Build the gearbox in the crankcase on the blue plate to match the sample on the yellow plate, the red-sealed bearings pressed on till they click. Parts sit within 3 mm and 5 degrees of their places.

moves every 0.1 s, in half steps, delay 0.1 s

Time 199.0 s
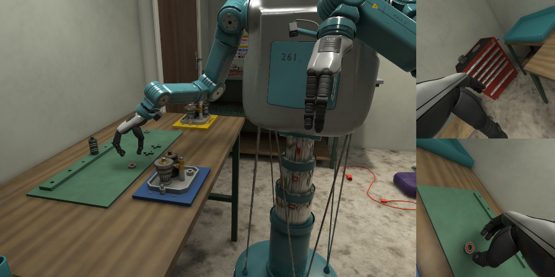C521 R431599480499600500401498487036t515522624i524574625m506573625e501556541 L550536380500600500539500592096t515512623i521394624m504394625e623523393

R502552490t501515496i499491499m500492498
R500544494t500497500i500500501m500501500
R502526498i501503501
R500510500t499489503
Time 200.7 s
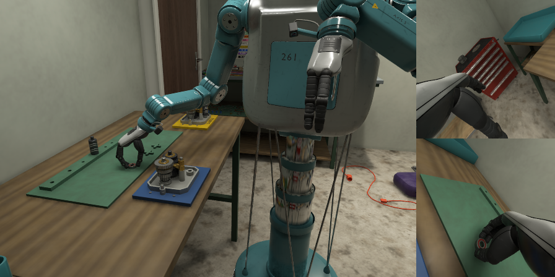C521 R431609478499600500401499487021t515528624i524565626m506565625e503557538 L550536380500600500539500592096t515512623i521394624m504394625e623523393

R500490500t501511498
R500470500
R508448492t501510497i499494498
R526436480
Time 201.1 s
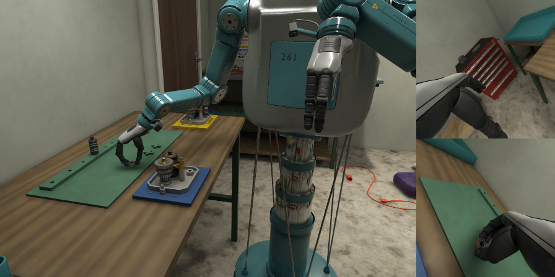C521 R431605478499600500401498487021t515529625i524565626m506565625e503557539 L550536380500600500539500592096t515512623i521394624m504394625e623523393

R546430466e500502494
R562426456e500508484
R574430452e506514474
R584442450e514518466
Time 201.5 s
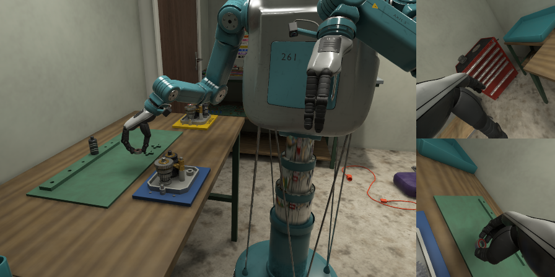C521 R444589470498600499401498487021t515529624i524565625m506565625e503558536 L550536380500600500539500592096t515512623i521394624m504394625e623523393

R590460454e522518466
R594478458e532518468
R588494464e536516476
R572502472
